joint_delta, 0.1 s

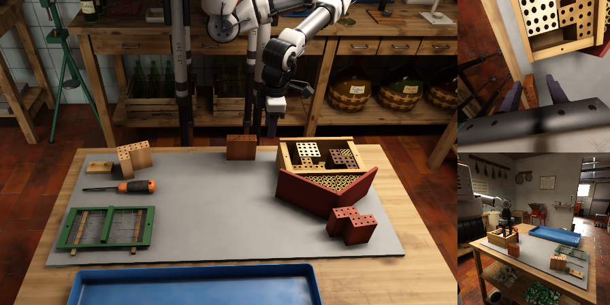R joints -89 109 89 133 76 78 -132, 564 124 149, 0 1 -100, 100 -2 0, 49. Torso joints 641. Base. Camera 1328 -45 754, -74 5 -67, 5 100 2

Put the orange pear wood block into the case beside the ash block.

R537507487553495490410498 B500500500
